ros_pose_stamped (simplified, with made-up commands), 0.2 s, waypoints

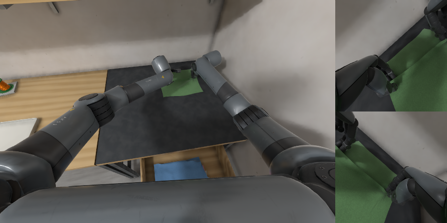R 748 -208 817, 0 0 -100, 98 19 0, 0, tips 16 44 121, 24 52 125, 6 55 121, -14 43 56. L 729 -11 817, 1 0 -100, -100 -2 -1, 12, tips 17 -30 123, 25 -58 125, 6 -59 125, -13 -40 67. Base. Head -3 57. Camera 118 -3 1389, 54 -3 -84, -5 -100 0
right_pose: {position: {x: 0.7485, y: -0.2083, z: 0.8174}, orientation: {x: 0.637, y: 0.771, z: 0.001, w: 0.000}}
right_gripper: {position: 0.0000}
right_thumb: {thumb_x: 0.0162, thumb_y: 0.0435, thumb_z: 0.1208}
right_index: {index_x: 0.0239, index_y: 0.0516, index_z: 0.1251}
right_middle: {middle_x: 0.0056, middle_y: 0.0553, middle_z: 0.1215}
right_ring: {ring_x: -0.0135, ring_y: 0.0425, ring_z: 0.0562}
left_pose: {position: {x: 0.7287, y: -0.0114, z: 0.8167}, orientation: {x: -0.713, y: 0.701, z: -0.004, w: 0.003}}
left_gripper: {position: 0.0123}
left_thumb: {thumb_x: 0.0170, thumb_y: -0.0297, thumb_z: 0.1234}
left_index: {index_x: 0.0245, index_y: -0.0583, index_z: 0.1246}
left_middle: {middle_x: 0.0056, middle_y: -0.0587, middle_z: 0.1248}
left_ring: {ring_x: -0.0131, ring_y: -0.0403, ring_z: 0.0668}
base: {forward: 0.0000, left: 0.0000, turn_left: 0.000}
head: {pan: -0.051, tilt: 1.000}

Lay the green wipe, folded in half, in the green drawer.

right_pose: {position: {x: 0.7478, y: -0.2098, z: 0.8113}, orientation: {x: 0.637, y: 0.771, z: -0.002, w: -0.002}}
right_thumb: {thumb_x: 0.0203, thumb_y: 0.0653, thumb_z: 0.1104}
right_index: {index_x: 0.0219, index_y: 0.0333, index_z: 0.1168}
right_middle: {middle_x: 0.0056, middle_y: 0.0487, middle_z: 0.1183}
right_ring: {ring_x: -0.0134, ring_y: 0.0426, ring_z: 0.0561}
left_pose: {position: {x: 0.7281, y: -0.0110, z: 0.8120}, orientation: {x: -0.714, y: 0.700, z: -0.002, w: 0.000}}
left_gripper: {position: 0.0000}
left_thumb: {thumb_x: 0.0200, thumb_y: -0.0583, thumb_z: 0.1127}
left_index: {index_x: 0.0235, index_y: -0.0450, index_z: 0.1190}
left_middle: {middle_x: 0.0056, middle_y: -0.0459, middle_z: 0.1182}
left_ring: {ring_x: -0.0131, ring_y: -0.0403, ring_z: 0.0643}
base: {forward: 0.0000, left: 0.0000, turn_left: 0.001}
